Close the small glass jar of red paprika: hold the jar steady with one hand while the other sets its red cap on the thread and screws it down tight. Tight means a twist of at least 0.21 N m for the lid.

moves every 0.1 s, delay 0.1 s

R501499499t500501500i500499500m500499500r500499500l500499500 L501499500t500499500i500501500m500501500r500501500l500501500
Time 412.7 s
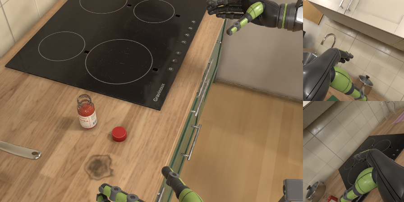C549 R546627432407522471470499595096t515488623i521606624m504606625r487607622l472604602e635681441 L498615312435518574573543554096t515512623i521394624m504394625r487393622l472396602e572689272

R494502498500499500500t500512501i500488501m500488500r500488500l500491505 L500502508497500499500t500489501i500512501m500512500r500512500l500509505
R482505495500497500500t500511501i500487501l500492504 L499507522493501496500i500513501l500508504
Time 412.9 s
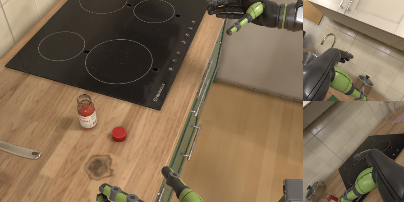C549 R545627432407523471470499595096t515489623i521604625m504606625r487606622l472603603e635681441 L498615312435518574573543553096t515511623i521396625m504394625r487394622l472397603e572689272

R471509492500495500500t500508501i500493501m500488500r500489500 L498512535490501494500t500485501i500514501m500512500r500512500
R465513491500493500500t500505500i500496500m500495500l501496502 L497515543487501493500t500487500i500512500m500512500r500512500l501510504
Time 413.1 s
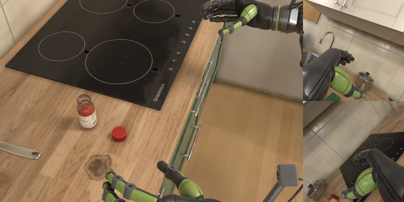C549 R540629431408523468467499595081t515498624i521594625m504596625r487596622l472596607e633682440 L498618318436526573575543550081t515502624i521406625m504404625r487404622l472404606e570688274

R463515490500493500500t500504500i500498500m500499500r500497500l500499501 L497517547485502492500t500498500i500501500m500501500r500507500l500505502
R463514489500493500500t500512501i500493500m500499500 L497519547485502491500t500489500i500505500m500503500r500507500l500506501
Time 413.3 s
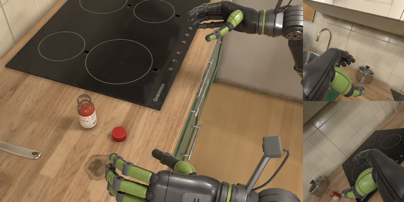C549 R530633428410523462461499592076t515501624i521592626m504593625r488593622l473593608e628683436 L497623331440540569579544543066t515494624i521414626m504411625r488412622l473410609e565685281

R463514488500493500500t500504500i500499500m500498500e485499493 L497520546485502492500t500496500m500505500r500504500l500504500
R463516488500493500500t500499500m500499500e485498494 L496520545485502492500t500488500i500507500m500505500
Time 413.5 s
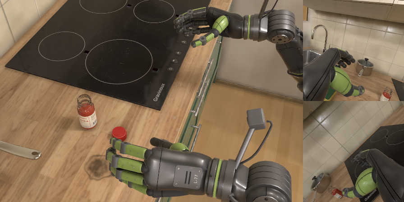C549 R524636426412523458457499590070t515506625i521590626m504593625r488592622l473592608e627683435 L496627338443548566581543539065t515492625i521413626m504410625r488413622l473413609e563684284

R464517488500493500500e485498493 L495521545485502492500t501477497i500512499m500508499e482482516
R464517487500493500500e484497492 L495523544485502492500t500496500i500502500m500501500e481479513
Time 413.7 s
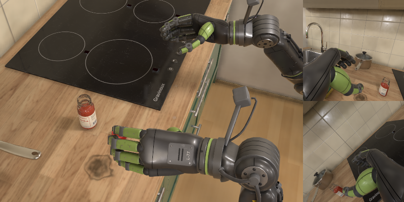C549 R513641422415523452451499587072t515504625i521591626m504591625r488592622l473592608e622682433 L495634351448562559585542531050t515482624i521419626m504415625r488416622l473414609e558679290

R465518487500493500500 L494526542485501492500t500507500i500497500m500501500e481477513
R466519487500493500500 L494528542486502491500e479473511
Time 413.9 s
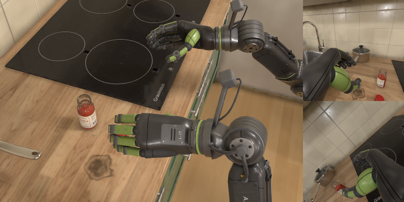C549 R507644420417524449447499585073t515503625i521591626m504592625r488592622l473592608e620682433 L494638358451569554587541527043t515477624i521422625m504417625r488416622l473414609e556676292

R466521486500493500500 L493529540486502491500e481472512
R467522485500494500500 L492531538485502492500e485473516
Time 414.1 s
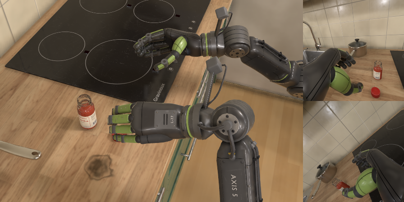C549 R500649417420524445443500582074t515503625i521591626m504592625r488592622l473592608e616681431 L492645367457578546590537522056t515488624i521417626m504416625r488416622l473414609e551671294

R469524485500494500500 L491535534485502492500e491480521
R471526485500493500500 L489538530486502492500t500501500e498487526
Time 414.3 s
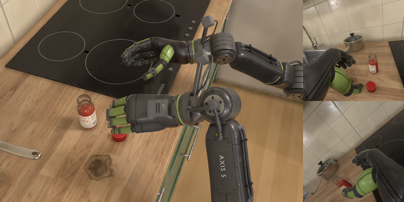C549 R492654414423524441439500579074t515503625i521591626m504592625r488592622l473592608e613679429 L490653375462585537592534517057t515489624i521417626m504416625r488416622l473414609e548665298

R476524486500494500500 L490536524488501492500e501491525
R483520488500495500500 L492530517490501494500
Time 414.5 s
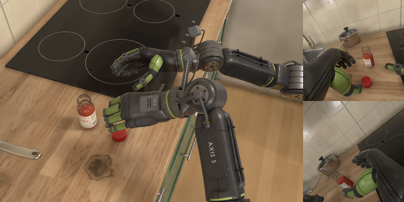C549 R485661410427524436434500575074t515503625i521591626m504592625r488592622l473592608e608677428 L487664381469592526595528512058t515489624i521417626m504416625r488416622l473414609e547661306

R491514492 L495520508493501497500
R497504496 L499508502
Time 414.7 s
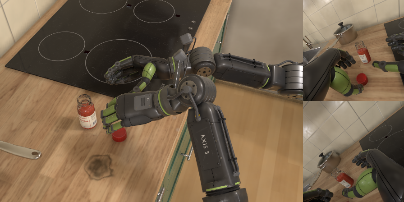C549 R483665408429524434432500573074t515503625i521591626m504592625r488592622l473592608e607677427 L485669383472594520596526510058t515490624i521417626m504416625r488416622l473414609e548660309

hold
hold
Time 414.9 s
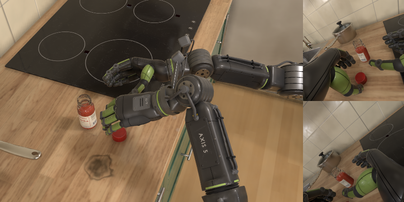C549 R482665408429524434432500573074t515503625i521591626m504592625r488592622l473592608e606677427 L485669384472594520596526510058t515490624i521417626m504416625r488416622l473414609e548660309

hold
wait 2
R501498498 L501498499
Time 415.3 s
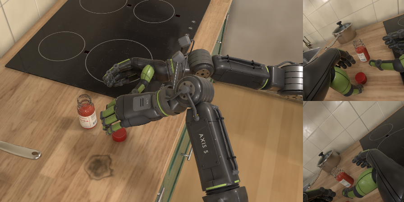C549 R483665408429524434432500573074t515503625i521591626m504592625r488592622l473592608e606677427 L485669384472594520596526510058t515490624i521417626m504416625r488416622l473414609e548660309

hold
hold
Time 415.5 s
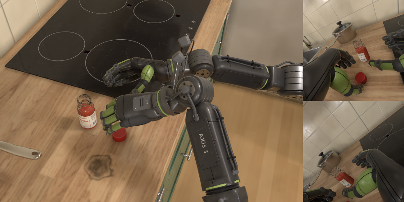C549 R483665408429524434432500573074t515503625i521591626m504592625r488592622l473592608e606677426 L485669383472594520596526510058t515490624i521417626m504416625r488416622l473414609e548660309

L501498499
R501498499
L500501499499500498500
L495509500495500492500
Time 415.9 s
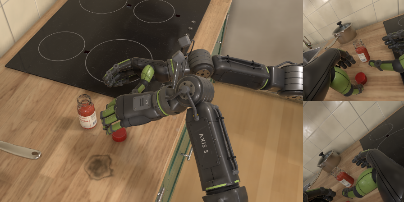C549 R483665408429524434432500573074t515503625i521591626m504592625r488592622l473592608e606677426 L485669383472594520596526510058t515490624i521417626m504416625r488416622l473414609e548660309

L490516502491500487500
L489520502489501486500e497476522
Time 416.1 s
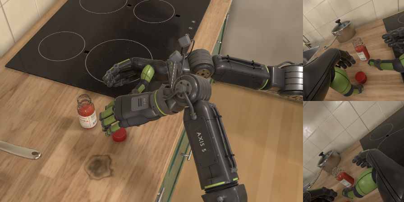C549 R483665407429524434432500573074t515503625i521591626m504592625r488592622l473592608e606677426 L485671383477596517597521509058t515490624i521417626m504416625r488416622l473414609e548659311

L493521502489501486500e497472520
L496516501491500489500e499475517
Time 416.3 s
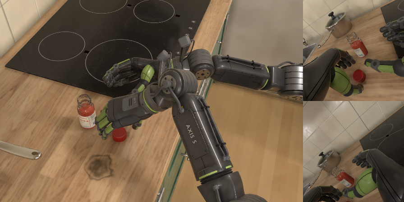C549 R483665408429524434432500573074t515503625i521591626m504592625r488592622l473592608e606677426 L482676384488599509599511507058t515490624i521417626m504416625r488416622l473414609e547654316

L499509499495500493500t500495500i500505500m500505500r500505500l500506500e500485512
L500504498498500497500e499491505
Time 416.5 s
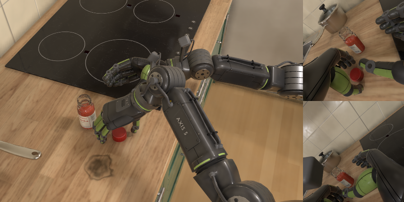C549 R482665408429524434432500573074t515503625i521591626m504592625r488592622l473592608e606677426 L482680384498600502600502507058t515490624i521417626m504416625r488416622l473414609e547648320

Lt500495500m500505500r500505500l500505500e498494501
Lt500496500i500505500m500505500r500505500l500505500
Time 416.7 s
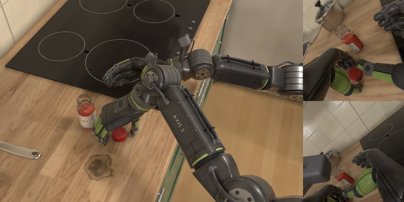C549 R483665408429524434432500573074t515503625i521591626m504592625r488592622l473592608e606677426 L482681384501600500600499507051t515487624i521420626m504420625r488419622l473419609e547646320

R501499499 L501499499500501500500t500496500i500505500m500505500r500505500l500505500
L501499499t500496500i500505500m500505500r500505500l500505500e498495499
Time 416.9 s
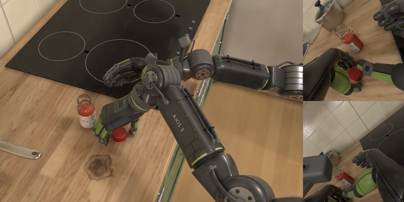C549 R483665408429524434432500573074t515503625i521591626m504592625r488592622l473592608e606677426 L482682384501600500600499507047t515484624i521422626m504422625r488422622l473421609e546646320

Lt500496500i500506500m500505500r500505500l500505500e497493498
Lt500496500i500506500m500505500r500505500l500505500
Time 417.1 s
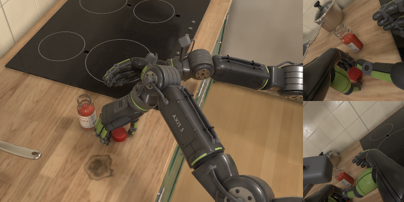C549 R483665408429524434432500573074t515503625i521591626m504592625r488592622l473592608e606677426 L482682384501600500600499506041t515482624i521426626m504426625r488425622l472425609e546645320

Lt500496500i500506500m500505500r500505500l500505500
Lt500499500i500506500m500505500r500505500l500505500
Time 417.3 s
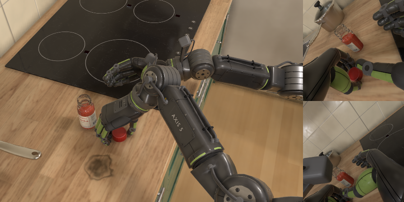C549 R483665408429524434432500573074t515503625i521591626m504592625r488592622l473592608e606677426 L481682384501600500600499506036t515480624i521429626m504429625r488428622l472428609e545644319

L502497499i500502500m500501500r500506500l500505500
L503487497500499501500t501488498i500506498m500502499r500505500
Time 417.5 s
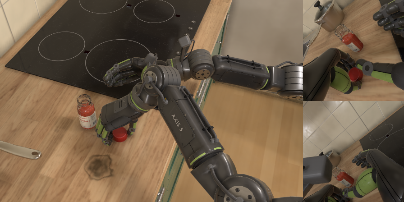C549 R483665408429524434432500573074t515503625i521591626m504592625r488592622l473592608e607677426 L481681384501600500600499506034t515480625i521431626m504431626r488431622l472431609e545644319

L505476494500496502500t502477494i500509497m500503498e495489497
L510467490499491504500t502472492i499513496m500506498
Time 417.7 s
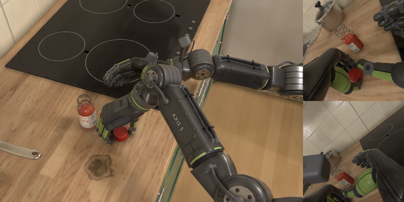C549 R483665408429524434432500573074t515503625i521591626m504592625r488592622l473592608e607677426 L482678383500600500600500507033t515479624i521431626m504431625r488435622l472434609e544642318

R499499497 L514464486498487505500t502475493i499514496m500507498
R489504493500499500500 L517463483498486506500i499517495m500509497r500501500l500501500
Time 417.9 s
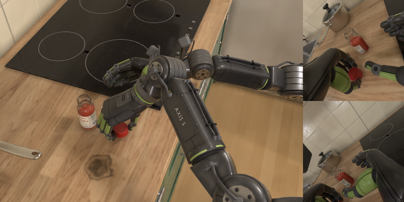C549 R483665408429524434432500573074t515503625i521591626m504592625r488592622l473592608e607677426 L484673382497600499599503513031t515477624i521431626m504430625r488436622l472434609e544641317

R478510488 L518464482498485506500m501510497
R472513484 L517464482498485506500t502476493
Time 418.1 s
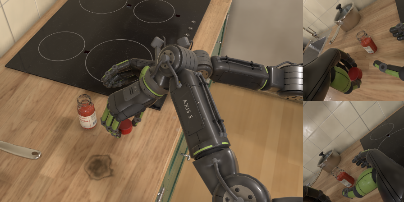C549 R481666407429524434432500573074t515503625i521591626m504592625r488592622l473592608e605676425 L487665378493600498597508523031t515476624i521431626m504430625r488436622l472434609e543639316

R472512482 L515464484498486506500i499516496e496477501
R475510482 L512465488497487505500e494454499
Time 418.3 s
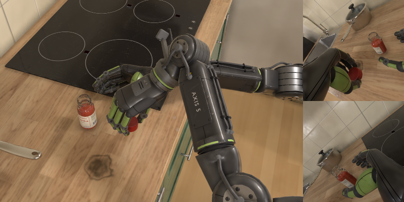C549 R474669404429524433431500573074t515503625i521591626m504592625r488592622l473592608e600673422 L490657375488599495593513534031t515477624i522431625m504430625r488437622l472435609e542637316

R479508484500501499500t500504500i500496500m500495500r500495500l500494501 L509469491497487504500
R485505487l500494501 L505481494499486502500e503453506
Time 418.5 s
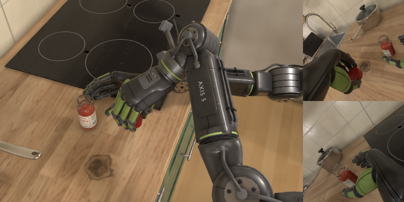C549 R468672400430524433431500573074t515503625i521591626m504592625r488592622l473592608e595671418 L493650372484598492589517542031t515477624i521431626m504430625r488437622l472435609e541628315

R490503490t500504500i500496500m500495500r500495500l500496500e488489490 L502495498499485500500e508465514
R495501495t500504500i500496500m500495500r500495500l499501499e493490495 L500498499499484499500e511477520
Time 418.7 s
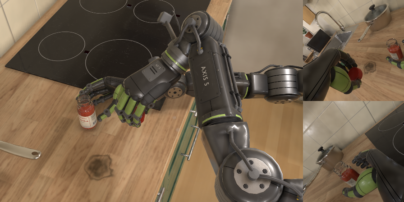C549 R465673397429524433431500573068t515505625i521588626m504588625r488588622l473585610e591668414 L494646371483598490584519551031t515477624i521431626m504430625r488437622l472435609e541618316

R499498498t500504500i500496500m500495500r500495500l499503498e496493498 L501498501500486500500e512485521
Rt500504500i500496500m500495500r500495500l499503498e499499499 L501499500500491500500
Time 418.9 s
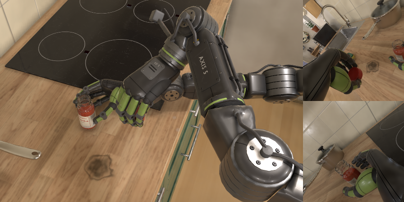C549 R463673396429524434432500573064t515507625i521586626m504586625r488586622l474583611e590666413 L494645371485598488577519561031t515477624i521431626m504430625r488437622l472435609e543613320

Rt500504500i500496500m500495500r500495500l499503498
Rt500504500i500495500m500495500r500495500l499503498
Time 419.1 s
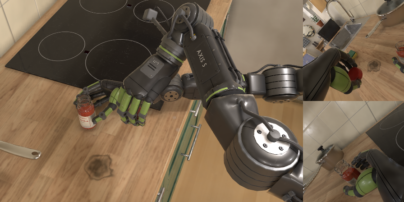C549 R463674396429525434432500573059t515509625i521584626m504583625r488583622l473583611e590666413 L494645371486598486572519567031t515477624i521431626m504430625r488437622l472435609e545611323

R501498498t500504500i500495500m500495500r500495500l499508498
Rt500504500i500495500m500495500r500495500
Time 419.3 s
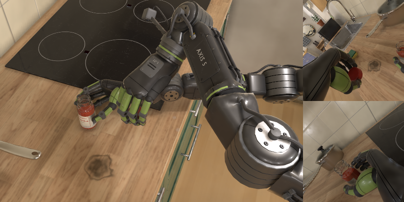C549 R463674396429525434432500573052t515512625i521580626m504579625r488579622l473582611e590666413 L494645371486598486572519567031t515477624i521431626m504430625r488437622l472435609e545611323

Rt500504500i500495500m500495500r500495500
Rt500504500i500494500m500495500r500495500
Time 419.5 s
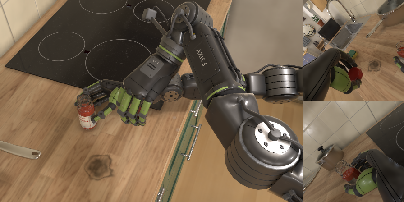C549 R463674396429525434432500573048t515514625i521578626m504577625r488577622l473588610e590666413 L494645371486598486572519567031t515477624i521431626m504430625r488437622l472435609e545611323

Rt500504500i500494500m500495500r500495500
Rt500504500i500494500m500495500r500495500
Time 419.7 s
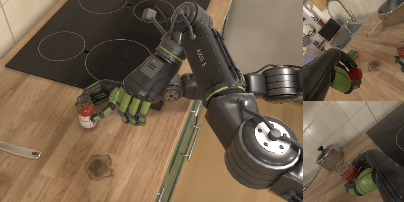C549 R463674396429525434432500573042t515517625i521573626m504573625r488573622l472590609e590666413 L494645371486598486572519567031t515477624i521431626m504430625r488437622l472435609e545611323

Rt500501500i500494500m500500499r500495500
Rt500502500i500498500m500499500r500494500
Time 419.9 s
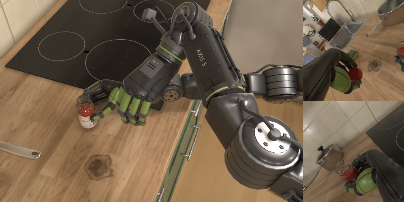C549 R463674396429525434432500573039t515517625i521571626m504571626r488571622l472590609e590666413 L494645371486598486572519567031t515477624i521431626m504430625r488437622l472435609e545611323

Rt501513498i500495499m500497499r500499500
Rt502523495i500491497m500494499r500497499l500499500
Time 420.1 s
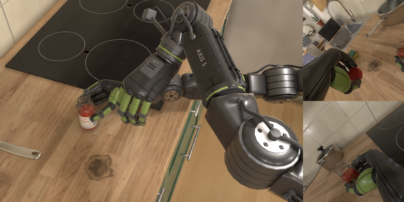C549 R463674396429525434432500573040t515516625i521570626m504571625r488569622l472590609e590666413 L494645371486598486572519567031t515477624i521431626m504430625r488437622l472435609e545611323

R503498498t502528493i500488496m500493498r500496499 L502498498t503476493m500509497
Ri499487496
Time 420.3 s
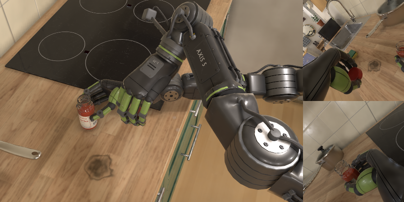C549 R463674396429525434432500573037t516519624i521570626m504571625r487569622l472589609e590666413 L494645371486598486572519567031t515477624i521431626m504430625r488437622l472435609e545611323

Rt501527493i499485496m500491497l500498501
Rt501526493 L501499499
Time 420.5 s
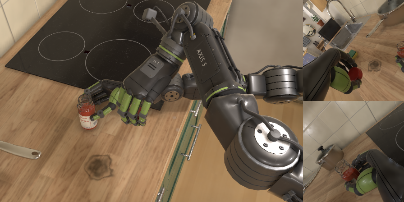C549 R463674396429525434432500573036t516519624i521570625m504571625r487569622l472589609e590667413 L494645371486598486572519567031t515477624i521431626m504430625r488437622l472435609e545611323

hold
R503497498l500501500
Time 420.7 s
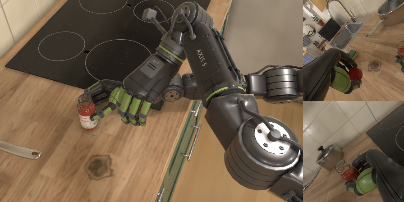C549 R463674396429525434432500573036t516519624i520570625m504570625r487569622l472588610e590667413 L494645371486598486572519567031t516477624i521431626m504430625r488437622l472435609e545611323

R506493496
R513490491
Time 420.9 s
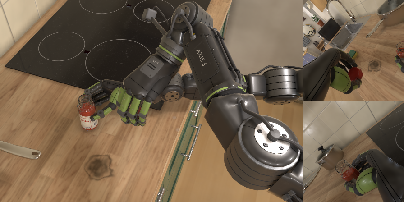C549 R464674395429525434432500573036t516519624i520570625m504570625r487569622l472588610e590667413 L494645371486598486572519567031t516477624i521431626m504430625r488437622l472435609e545611323

R521489484
R531492477
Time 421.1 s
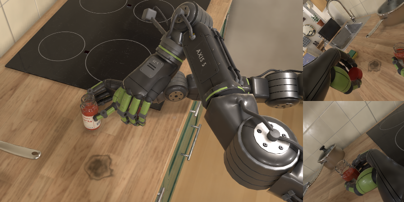C549 R467672393429525434432501573036t516519624i520570625m504570625r487569622l472588610e592670412 L494645371486598486572519567031t516477624i521431626m504430625r488437622l472435609e545611323

R538494472 L501500498e501497500
R542497470 L501502498e501496500
